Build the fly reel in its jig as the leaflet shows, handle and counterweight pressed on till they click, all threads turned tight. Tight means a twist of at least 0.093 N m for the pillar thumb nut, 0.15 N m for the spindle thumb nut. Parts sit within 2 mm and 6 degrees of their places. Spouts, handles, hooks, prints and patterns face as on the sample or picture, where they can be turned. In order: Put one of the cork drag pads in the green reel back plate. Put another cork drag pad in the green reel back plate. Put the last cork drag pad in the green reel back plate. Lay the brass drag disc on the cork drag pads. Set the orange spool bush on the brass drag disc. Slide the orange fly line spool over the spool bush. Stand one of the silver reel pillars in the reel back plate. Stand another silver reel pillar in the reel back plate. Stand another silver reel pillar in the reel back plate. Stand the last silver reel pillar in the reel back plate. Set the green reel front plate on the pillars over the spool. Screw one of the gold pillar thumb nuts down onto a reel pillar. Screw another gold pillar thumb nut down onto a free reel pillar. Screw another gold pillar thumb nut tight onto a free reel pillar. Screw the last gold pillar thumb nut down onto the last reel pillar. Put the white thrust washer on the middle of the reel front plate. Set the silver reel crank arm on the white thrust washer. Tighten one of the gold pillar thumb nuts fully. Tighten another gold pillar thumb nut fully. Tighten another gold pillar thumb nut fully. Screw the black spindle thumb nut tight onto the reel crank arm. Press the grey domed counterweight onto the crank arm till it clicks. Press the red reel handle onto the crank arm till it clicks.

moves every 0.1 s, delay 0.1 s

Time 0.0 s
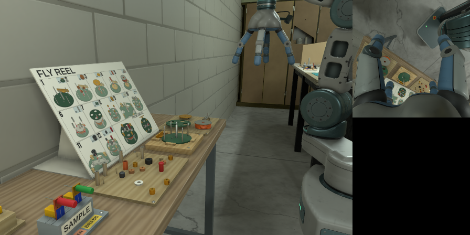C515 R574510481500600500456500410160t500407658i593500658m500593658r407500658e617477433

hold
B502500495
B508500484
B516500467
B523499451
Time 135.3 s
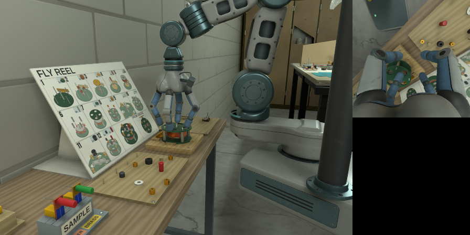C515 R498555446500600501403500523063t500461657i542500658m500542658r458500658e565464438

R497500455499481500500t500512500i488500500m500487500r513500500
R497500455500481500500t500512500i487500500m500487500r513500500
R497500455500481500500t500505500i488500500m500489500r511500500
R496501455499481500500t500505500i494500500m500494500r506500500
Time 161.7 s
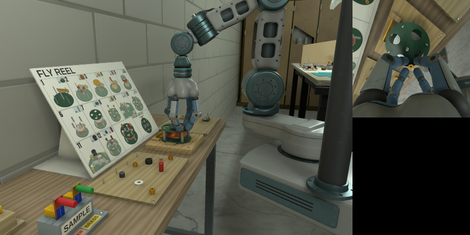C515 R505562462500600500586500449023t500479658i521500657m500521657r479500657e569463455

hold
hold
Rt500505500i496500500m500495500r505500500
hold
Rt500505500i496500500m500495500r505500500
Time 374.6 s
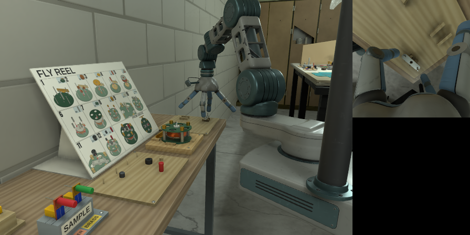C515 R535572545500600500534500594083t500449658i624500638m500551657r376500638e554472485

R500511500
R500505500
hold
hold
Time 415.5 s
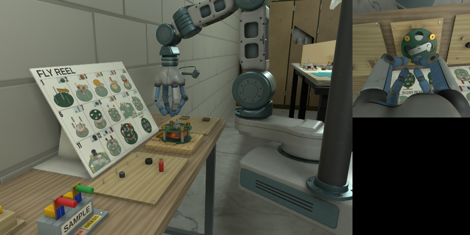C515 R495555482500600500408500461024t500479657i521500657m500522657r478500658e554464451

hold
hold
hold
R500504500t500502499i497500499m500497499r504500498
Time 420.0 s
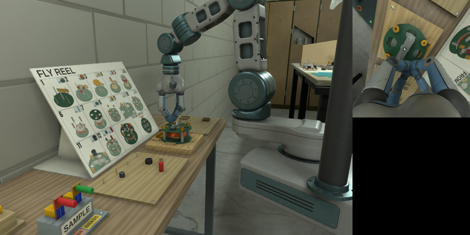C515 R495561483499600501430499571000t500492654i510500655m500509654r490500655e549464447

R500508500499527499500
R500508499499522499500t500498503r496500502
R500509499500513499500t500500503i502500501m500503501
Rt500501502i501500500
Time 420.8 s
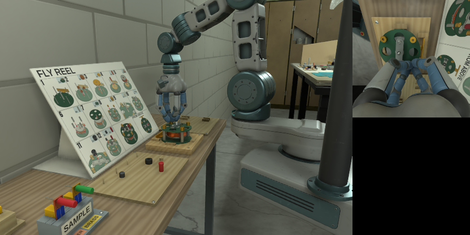C515 R496561483500600500456500590000t500493655i513500658m500511657r487500658e548464445

Rt500491502i503500499m500505500r497500499
Rt500486502i508500500m500510501r492500500
Rt500485503m500511501
Rt500483504i507500500m500510501
Rt500485505m500504500
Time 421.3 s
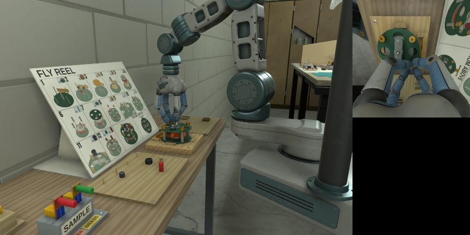C515 R496562483500600500456500590018t500483656i519500657m500520657r480500657e547464446

Rt500497501m500501500
Ri500500501m500498499r500500499
R500500499t500504498i492500497m500492497r507500497
R500498500500501501500t500509496i485500493m500485493r514500493
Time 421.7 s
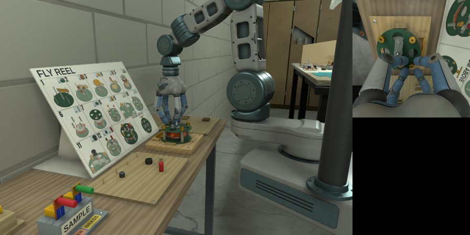C515 R495562483500600500456500590025t500477657i521500657m500521657r480500657e547464446

R500498500500509501500t500511495i483500492m500483492r516500492
R500498500500520500500t500507497i489500495m500489495r511500495
R500499500500531500500t500494504i510500505m500510505r489500505
R500501500500539500500t500492505i512500505m500511505r488500505
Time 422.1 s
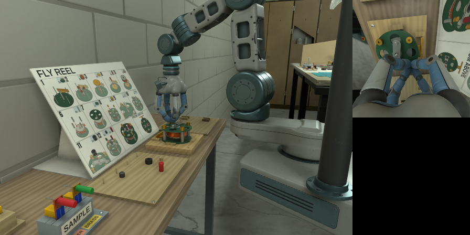C515 R495561483500600500475500597006t500487653i511500653m500511653r489500653e547464444

R500502500500543500500t500493504i510500504r490500504
R500501500500543500500m500504501
R500500500500537500500
R500500500500530500500
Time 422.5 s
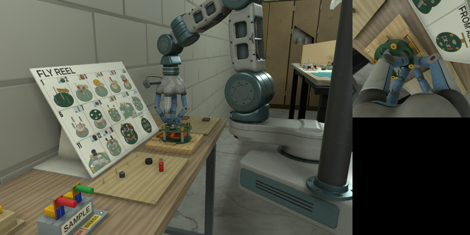C515 R495562483500600500535500594023t500479658i522500657m500521657r479500657e545464442

R500500500500517500500
R500500500500506500500
hold
hold
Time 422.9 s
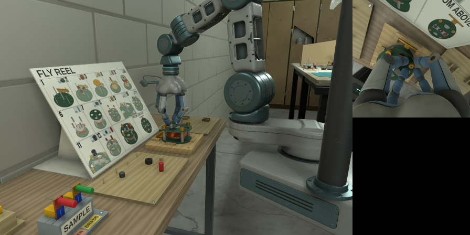C515 R495562483500600500554500584023t500479658i522500658m500521657r479500657e545464441

hold
Rt500505500i495500500m500496500r504500500
hold
Rt500506500i495500500m500496500r505500500
Rt500506500i495500500m500495500r505500500
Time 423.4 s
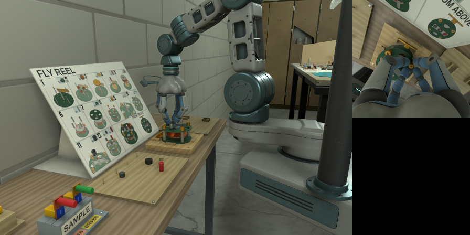C515 R495562483500600500554500584015t500484658i517500658m500518657r482500657e545464441

Rt500506500i495500500r505500500
Rt500501499i495500500m500495500r505500500
Rt500503498i498500499m500499499r501500499
Rt500506496i493500495m500493496r507500496
Rt500511495i487500492m500488493r512500493
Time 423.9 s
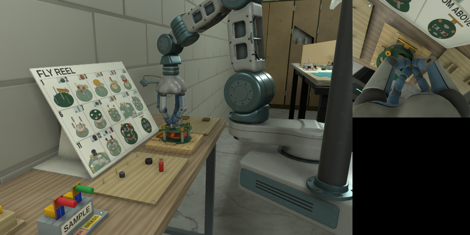C515 R495562483500600500554500584010t500486658i514500658m500515657r485500657e545464441

Rt500512494i485500491m500485492r515500492
hold
R500500500500501500500i486500493
R500500500500502500500
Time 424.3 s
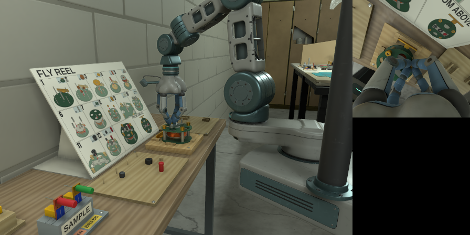C515 R495562483500600500555500584008t500487657i513500657m500514657r486500657e545464441

R500502500
R500504500
hold
hold
Rt500512494i483500490m500482490r518500490
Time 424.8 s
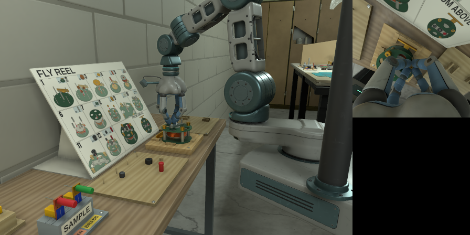C515 R495562483500600500556500583008t500487657i513500657m500514657r486500657e544464441

Rt500520488i472500481m500472481r528500481
Rt500523485i467500476m500467476r533500476
R501503500500501500500t500523485m500466475
R501503500500507500500r533500476
R501503500500514500500
R501503500500523499500
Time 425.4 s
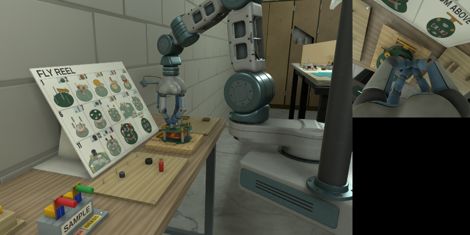C515 R495562483500600500561500579006t500488656i512500656m500514656r487500656e544464441

R500503500500528499500
R500503500499527500500
R501502500500523500500
R501502500500514500500
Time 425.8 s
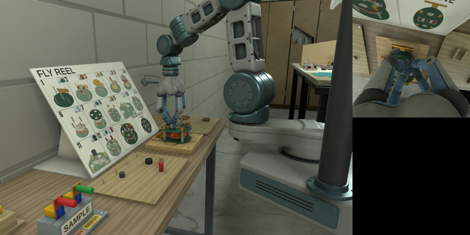C515 R495562483500600500585500552006t500488656i512500656m500513656r487500656e543464440

R501502500500506500500
hold
R500503500
Rt500517490i475500484m500474483r525500483
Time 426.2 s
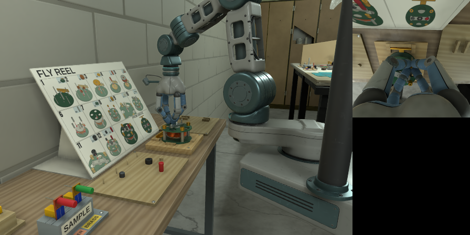C515 R495562483500600500589500545006t500488657i512500656m500513656r487500656e543464439

Rt500506497i491500495m500491495r509500495
Rt500499500i501500500m500501500r499500500
Rt500497500i503500500m500503500r497500500
Rt500495500i505500500m500505500r495500500
Rt500492500i507500500m500507500r493500500
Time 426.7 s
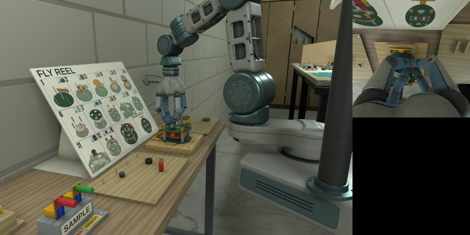C515 R495563483500600500589500545011t500486656i515500657m500516656r484500656e543464440

Rt500491501i507500501m500508501r492500501
Rt500491501i504500500m500508501r492500501
R501501499t500493502i502500501m500507502r493500502
R500498499t500495501m500505501
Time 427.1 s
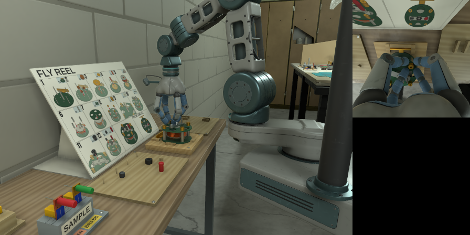C515 R495563483500600500590500544027t500477657i521500657m500523657r477500657e543464440

R500494499t500505498i492500496m500493497r507500497
R500485500t500514494i480500490m500479491r521500491
R500479500500499500500t500521489i471500482m500469483r531500482
R502482499500494500500t500497502i507500503m500504503r496500503
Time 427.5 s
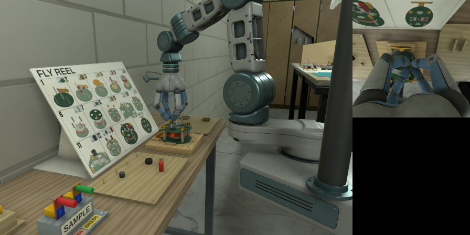C515 R495557483500600500589500545005t500487652i508500651m500511652r490500651e545464438

R504489498500488500500t500491505
R505495497500484500500
R505498497500483500500
R505500497500482499500m500502501
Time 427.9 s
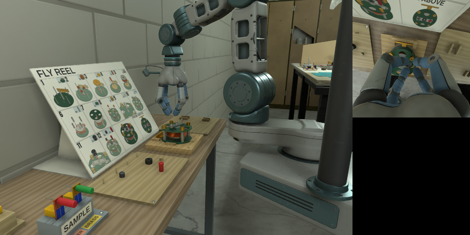C515 R497554481500600500578500562023t500479657i520500657m500521657r480500657e548464436

R505500497500482499500
R506500497500483500500
R506500497499483500500
R505500497499482500500
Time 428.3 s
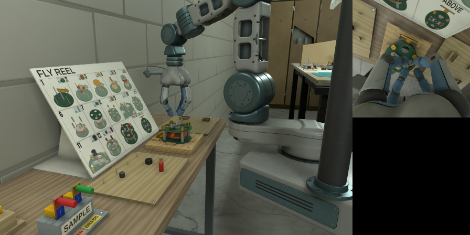C515 R500554480500600500559500581024t500478657i521500657m500522657r479500658e551463436

R505501497500482500500
R505501497500483500500
R505500497500483500500
R505500497500482500500
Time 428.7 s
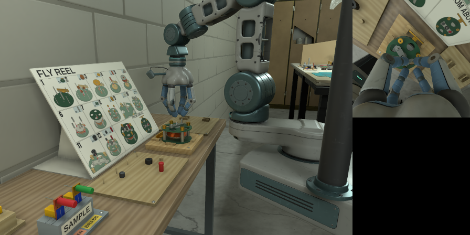C515 R502554479500600500536500593024t500478657i521500657m500522657r479500658e553463435

R506500497500482500500
R506499497500483500500
R505500497500483500500
R504500497500485500500
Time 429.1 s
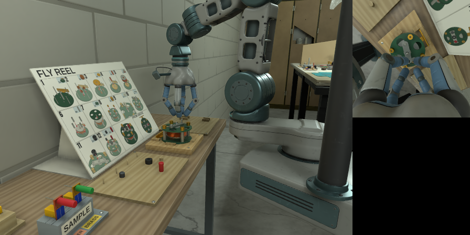C515 R504554477500600500511500599024t500478657i521500657m500522657r479500658e557463435

R504500498500488500500
R503500499500493499500
hold
hold
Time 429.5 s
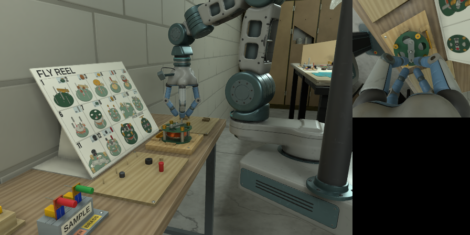C515 R505554477500600500499500600024t500478657i521500657m500522657r479500658e558464435

R499506500t500504500i496500500m500495500r505500500
R499512500
R499513500t500505500m500495500
R500509500t500501500m500497499r503500499
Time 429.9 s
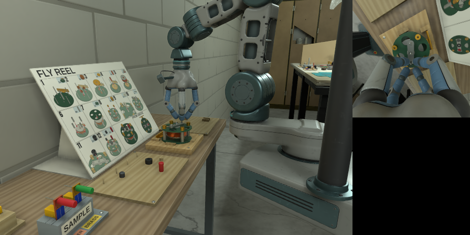C515 R505558477501600500499500600016t500482657i518500657m500517658r483500658e556463436

R501505500t500504498i493500497m500493496r508500496
Rt500501500i499500500m500498499r502500499
Rt500504499i495500498m500494498r505500498
Rt500505498i493500497m500492497r507500497
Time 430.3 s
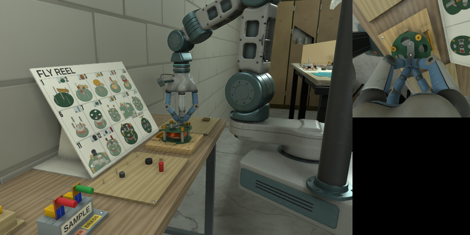C515 R505559477500600500499500600009t500485657i515500656m500513656r487500656e556463436

Rt500503501i498500502m500499502r501500502
hold
Rt500498501i502500501m500501501r498500501
Rt500504498i494500497m500493497r506500497
Rt500501500i499500500m500499500r501500500
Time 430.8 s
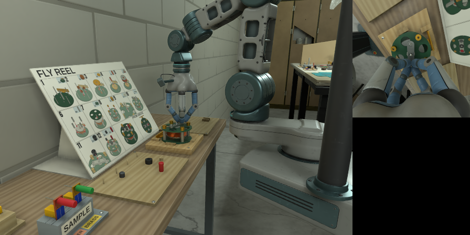C515 R505559477500600500499500600006t500487657i513500657m500512657r488500657e556463436

R499500500500497500500r500500501
R498500501500493500500t500499500i501500500r499500500
R498500502500488500500t500504498i494500497m500495497r505500497
R498500503499485500500t500501500i499500500m500501500r500500501
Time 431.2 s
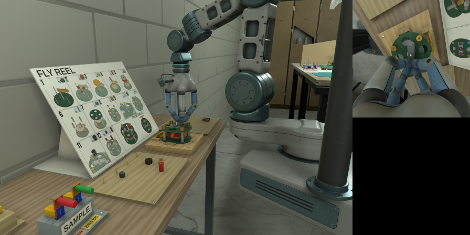C515 R504559477500600500490500599005t500487657i512500657m500512657r488500657e556463437

R497500502499483500500m500501500r500500501
R496500502500482500500i501500501
R496500502500483501500
R497500502500485501500
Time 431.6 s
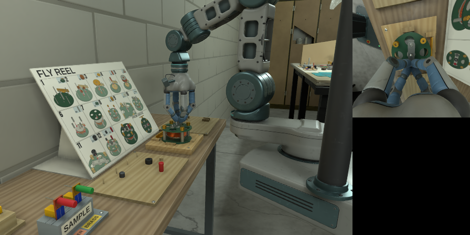C515 R503559478500600500465500594006t500488658i512500658m500512657r488500658e555463440

R498500501500488500500
R499500500500492500500m500499500
R499500500500496500500
hold
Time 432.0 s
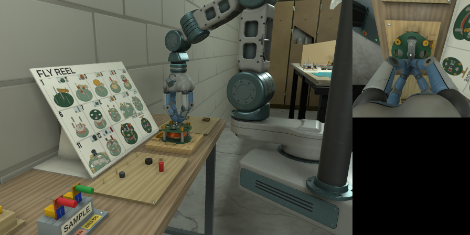C515 R502559478500600500453500588006t500488658i512500658m500513658r488500658e555463441

hold
hold
hold
R500494500t500489500i511500500m500511500r489500500
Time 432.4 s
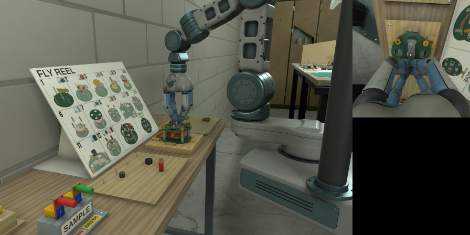C515 R502559478500600500453500588006t500488658i513500658m500513658r488500658e555463441

R500488499t500488500i512500500m500512500r488500500
R496483490500496500500
R492482480500491500500
R487488469500486500500
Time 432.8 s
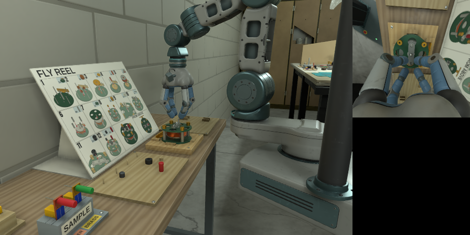C515 R500553474500600500448500585029t500476658i524500658m500524658r476500658e558463438

R484496462500483500500
R483500460500482500500
R483501459500482500500
R483501459500482500500
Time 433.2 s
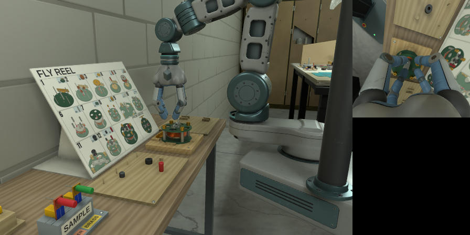C515 R493552458500600500428499569030t500476658i524500658m500525658r476500658e557464434

R483502459500482500500
R483505460499482500500
R484508461499482500500
R485511464499484500500
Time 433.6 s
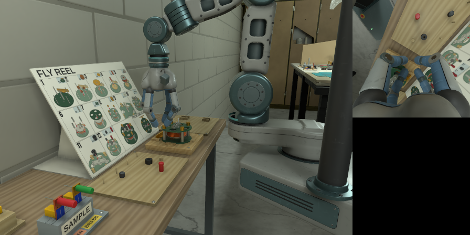C515 R486554441500600500412500548030t500476658i524500658m500525658r476500658e553463431

R487514468500486500500
R489519474500488500500
R491523479500490501500
R494521486499494501500
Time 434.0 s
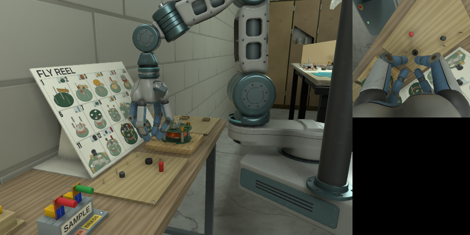C515 R481562429500600501405500531030t500476658i524500658m500525658r476500658e545464428

R497516493
R500509498500499500500
hold
R500500500
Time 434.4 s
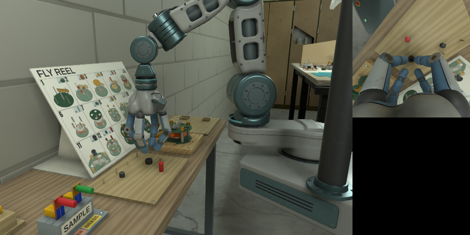C515 R480566427500600500404500528030t500476658i524500658m500525658r476500658e542464427

hold
R500501501
R500506501
R500513500
R499519500
